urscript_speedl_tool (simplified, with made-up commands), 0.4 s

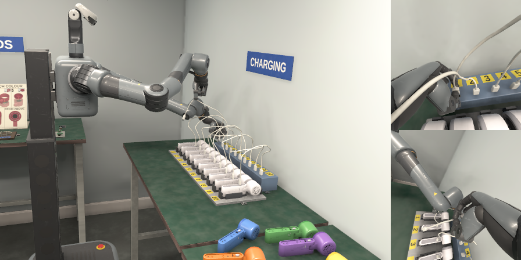R 19 312 1768, -9 100 -1, 21 3 98, 0, tips 18 39 108, 24 50 109, 6 45 64, -14 43 56. L 155 536 1867, 21 90 -38, -84 -3 -54, 0, tips 16 -34 108, 24 -52 109, 6 -45 63, -14 -42 57. Base. Camera 627, 1 25 97, 100 -5 0

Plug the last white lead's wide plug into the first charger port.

right: speedl(in_tool([0.000, 0.000, 0.000, 0.00, 0.00, 0.00]), a=5)
right: rq_move(254)
right: set_thumb([0.000, 0.000, 0.000])
right: set_index([0.000, 0.000, 0.000])
right: set_middle([0.000, 0.000, 0.000])
right: set_ring([0.000, 0.000, 0.000])
left: speedl(in_tool([-0.005, 0.002, 0.015, 0.00, 0.04, 0.04]), a=5)
left: rq_move(254)
left: set_thumb([0.000, 0.000, 0.000])
left: set_index([0.000, 0.000, 0.000])
left: set_middle([0.000, 0.000, 0.000])
left: set_ring([0.000, 0.000, 0.000])
set_base([0.000, 0.000, 0.000])
